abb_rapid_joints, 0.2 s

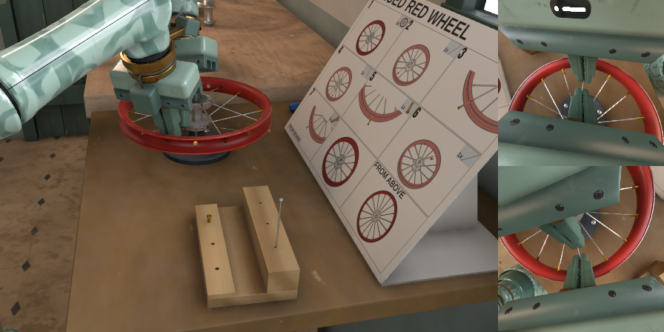R joints 92 -4 -69 69 -136 105 130, 541 131 75, 3 34 -94, 100 -7 0, 3. L joints 100 52 -83 106 -106 81 110, 543 168 80, 15 -43 -89, -97 12 -22, 0. Torso joints 224. Base. Camera 806 -490 406, -19 84 -50, 97 24 3
T_ROB_R: MoveAbsJ [91.8,-4.2,-68.7,69.3,-136.3,104.7,130.4], vmax, fine, tool0;
T_ROB_R: g_MoveTo 2.6;
T_ROB_L: MoveAbsJ [100.1,51.9,-83.4,105.7,-106.2,81.5,109.7], vmax, fine, tool0;
T_ROB_L: g_MoveTo 0.3;
Set_torso [224.5];
Set_base [0.0,0.0,0.0];

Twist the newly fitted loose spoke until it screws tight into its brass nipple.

T_ROB_R: MoveAbsJ [91.9,-4.0,-68.7,69.7,-136.4,104.9,130.5], vmax, fine, tool0;
T_ROB_R: g_MoveTo 0.0;
T_ROB_L: MoveAbsJ [97.1,57.1,-82.4,114.9,-113.5,69.6,113.1], vmax, fine, tool0;
Set_base [-0.1,0.0,0.0];
